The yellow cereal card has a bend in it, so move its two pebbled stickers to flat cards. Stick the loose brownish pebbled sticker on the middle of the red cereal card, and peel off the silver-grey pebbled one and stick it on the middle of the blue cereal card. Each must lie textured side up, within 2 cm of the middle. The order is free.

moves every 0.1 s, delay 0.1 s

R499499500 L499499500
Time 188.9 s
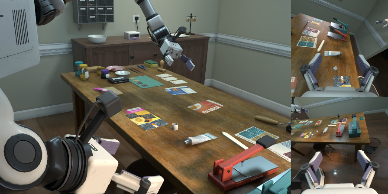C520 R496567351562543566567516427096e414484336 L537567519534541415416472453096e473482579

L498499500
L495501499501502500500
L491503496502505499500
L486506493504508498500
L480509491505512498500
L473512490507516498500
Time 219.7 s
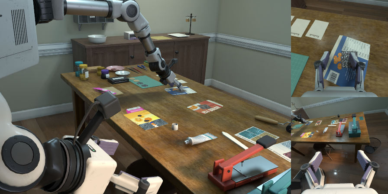C520 R496567350562543566567516427096e415484336 L547623628555568549565502424060e479521581

L498492501
L496479500
L493467496500500499500
L487462490500500498500
L484463487499500498500
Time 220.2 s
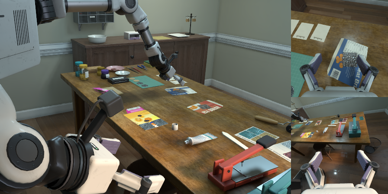C520 R496567351562543566567516427096e414484336 L545613627554568549565502424096e474509589

L484465486499500498500
L486469487
L490480492
hold
hold
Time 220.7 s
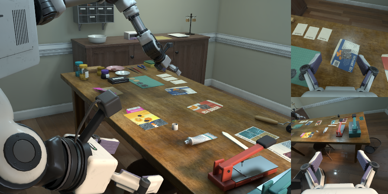C520 R496567351562543566567516427096e414484336 L539601622555568548565500424096e463500599

hold
hold
hold
hold
L498498498
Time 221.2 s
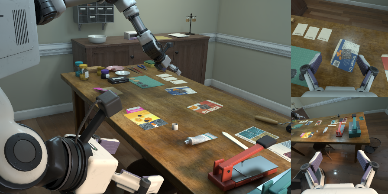C520 R496567351562543566567516427096e414484336 L539601622555568548565500424096e463500599

L498498498
hold
hold
hold
hold
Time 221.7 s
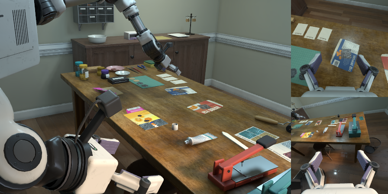C520 R496567351562543566567516427096e414484336 L539601622555568548565500424096e463500599

hold
hold
hold
hold
hold
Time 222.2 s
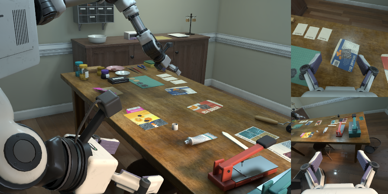C520 R496567351562543566567516427096e414484336 L539601622555568548565500424096e463500599

done
